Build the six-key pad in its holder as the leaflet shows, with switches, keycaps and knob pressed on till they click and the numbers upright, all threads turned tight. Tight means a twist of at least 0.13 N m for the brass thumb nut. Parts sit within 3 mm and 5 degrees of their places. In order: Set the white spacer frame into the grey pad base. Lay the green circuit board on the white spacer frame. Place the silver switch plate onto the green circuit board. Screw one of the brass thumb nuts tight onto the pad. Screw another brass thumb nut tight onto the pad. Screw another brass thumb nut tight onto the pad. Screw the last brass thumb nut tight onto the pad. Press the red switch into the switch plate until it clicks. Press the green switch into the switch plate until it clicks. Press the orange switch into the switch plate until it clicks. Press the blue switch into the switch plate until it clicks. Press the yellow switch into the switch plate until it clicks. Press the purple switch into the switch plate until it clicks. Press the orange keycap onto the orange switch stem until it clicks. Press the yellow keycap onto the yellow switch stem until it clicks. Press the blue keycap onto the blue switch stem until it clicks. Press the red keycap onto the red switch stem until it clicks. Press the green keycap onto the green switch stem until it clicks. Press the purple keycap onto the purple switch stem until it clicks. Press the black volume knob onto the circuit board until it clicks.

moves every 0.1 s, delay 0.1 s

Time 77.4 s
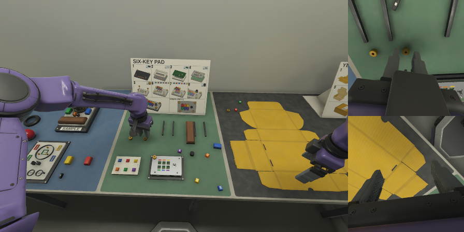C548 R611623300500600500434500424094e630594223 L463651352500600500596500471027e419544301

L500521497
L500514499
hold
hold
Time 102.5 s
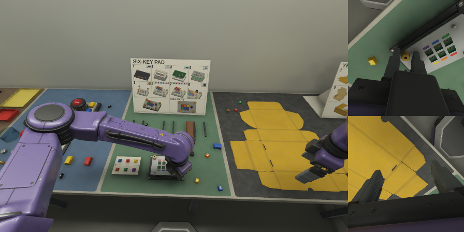C548 R611624300500600500434500424094e630595222 L503653306500600500420500560025e423571308

L500500500500424500500e506483500
L500500500500423500500
L500499500500423500500e508480499
L499500499500423500500
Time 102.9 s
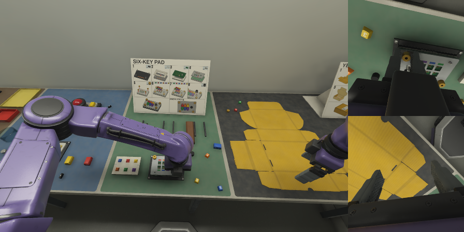C548 R611623300500600500434500424094e630595223 L503652306500600500400500493023e425567308

L499500499500423500500e509480498
L500499500500423500500
L500499500500423500500e512477496
L500500500500424500500
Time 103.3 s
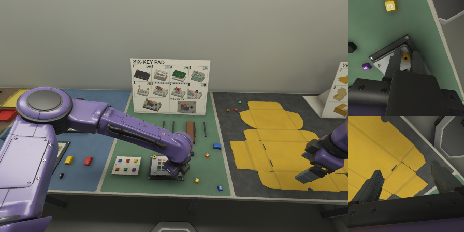C548 R611623300500600500434500424094e630595223 L503652306500600500448500415023e429558307

L500500500500424500500e513477495
L500500500500424500500
L500500500500423500500e515478494
L499500500500423500500
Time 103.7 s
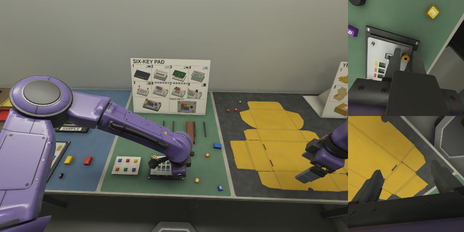C548 R611623300500600500434500424094e630595223 L503652306500600500528500404023e434550306

L500499500500423500500
L500499500500423500500e520474489
L500500500500423500500
L499500500500424500500e523476486
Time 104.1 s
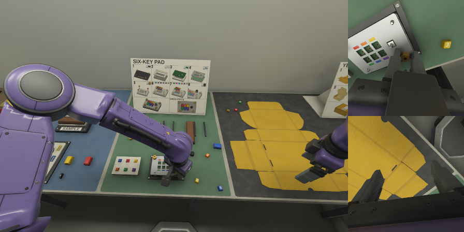C548 R611623300500600500434500424094e630595223 L503652306500600500590500457023e440542302

L499500500500424500500
L500499500500424500500e526476482
L500499500500423500500
L500500501500423500500e529479480
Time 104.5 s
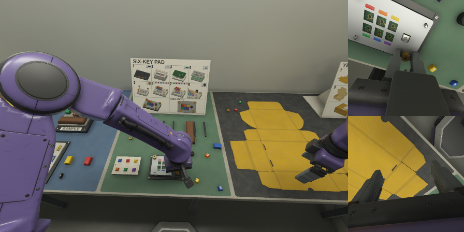C548 R611623300500600500434500424094e630595223 L503652306500600500593500538023e449534297

L500500501500427500500
L500500501500447500500
hold
L499500500501488500500
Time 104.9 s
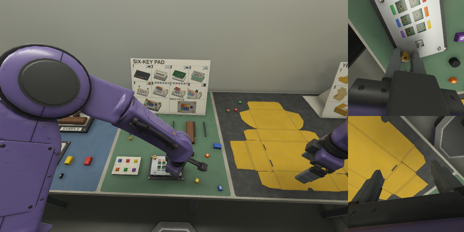C548 R611623300500600500434500424094e630595223 L503652306500600500544501590023e456529291

hold
L499500500500499500500
hold
hold
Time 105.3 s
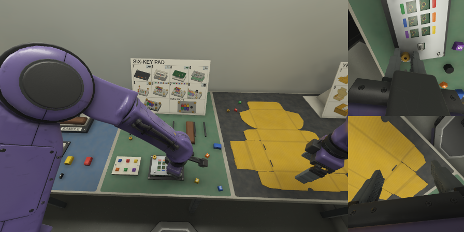C548 R611623300500600500434500424094e630595223 L503652306500600500539500592023e457529291

L500500500500524500486e487507509
L500500500500548500500
L500500500500568500500e470519521
L500500500500575499500
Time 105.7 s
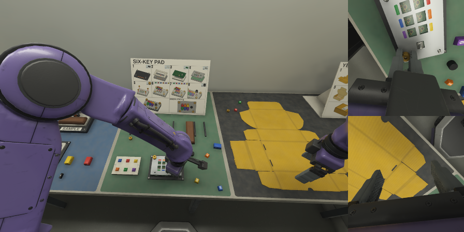C548 R611623300500600500434500424094e630595223 L503652306499600500563500578015e452531294

L500500500500577499500e467525522
L500500500500578500500
L500500500500578500500e470528519
L500500500500578500500
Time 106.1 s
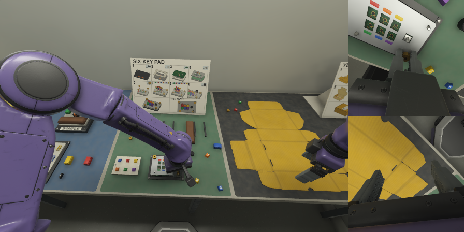C548 R611623300500600500434500424094e630595223 L503652306500600500599500516015e445537299

L500500500499578500500e473530515
L500500500499578500500
L500500500499578500500e478529511
L500500500500578500500
